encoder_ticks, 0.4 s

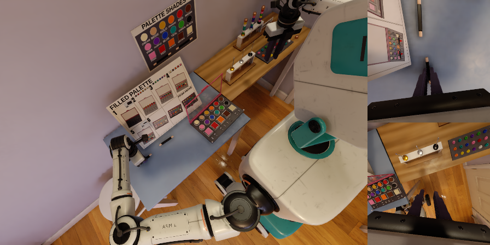R joints 120 67 -98 108 -73 105 -114, 400 -340 231, 0 0 -100, -41 -91 0, 30. L joints 82 67 -91 89 87 -81 -64, 472 423 18, 0 0 -100, -100 -6 0, 9. Torso joints 278. Base. Camera 115 289 857, 41 -16 -90, -60 -79 -13
3408,2812,931,3272,1219,3238,755,30,2980,2806,1012,3058,3036,1122,1318,9,278,0,0,2048

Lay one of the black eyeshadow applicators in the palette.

3409,2812,931,3271,1220,3238,754,30,3036,2811,991,3122,3052,1089,1377,6,278,0,0,2048
